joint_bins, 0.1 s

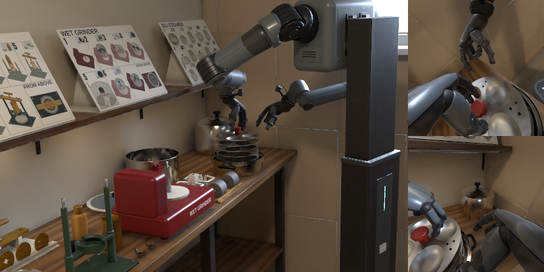R joints -2 42 -53 115 -17 -48 112, 451 -76 978, 18 54 -82, 91 -41 -7, 41, tips 18 3 123, 27 87 125, 6 35 76, -13 40 67. L joints 42 47 -67 105 64 -52 -17, 491 52 988, -2 14 -99, -20 97 15, 47, tips 17 -15 124, 26 -78 125, 6 -78 124, -13 -40 66. Torso joints 879. Base. Camera -1095 1672 1473, 72 -65 -22, -68 -74 -4

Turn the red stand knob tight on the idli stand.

128 128 128 128 128 128 128 109 128 128 128 128 128 128 128 128 128 128 128 128 118 125 132 132 98 122 171 124 128 128 128 128 128 128 128 128 128 128 128 128 128 128 128 128
